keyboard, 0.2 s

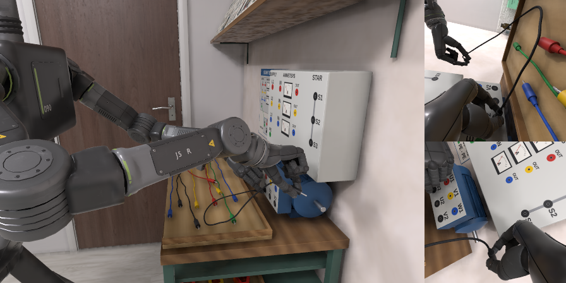R 183 266 536, 51 85 -7, 64 -33 69, 1, tips 15 36 125, 16 59 125, 7 45 63, -10 43 56, -22 42 51. L 143 368 744, 68 72 -12, -10 26 96, 0, tips 16 -37 124, 17 -58 126, 6 -44 65, -10 -41 58, -21 -40 52. Base. Camera 418, 0 28 96, 100 1 0

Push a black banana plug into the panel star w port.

R> d1 f1 w1 x1 L> a8 f1 s6 thumb 1 0 -1 middle 0 -1 -1
